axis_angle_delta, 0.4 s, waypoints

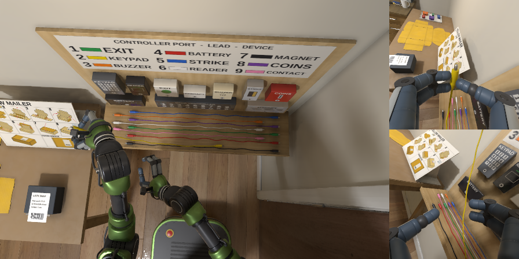R 498 190 171, 75 63 -21, 57 -45 69, 48, tips 0 -33 129, 12 32 131, -12 32 131. L 576 362 377, 24 78 -58, 97 -17 17, 6, tips 0 11 128, 12 -13 131, -12 -12 131. Base. Camera 394 -37 1268, 22 3 -98, 5 -100 -2

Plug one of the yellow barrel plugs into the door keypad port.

right position: 0.0 0.0 0.0; gripper: 4.8; thumb: 0.0 0.0 0.0; index: 0.0 0.0 0.0; middle: 0.0 0.0 0.0
left position: -0.1 0.0 0.6; rotation: 0.95 -0.27 0.17 0.8; gripper: 0.3; thumb: 0.0 -0.2 -0.1; index: 0.0 0.2 -0.1; middle: 0.0 0.2 -0.1
base: 0.0 0.0 0.0
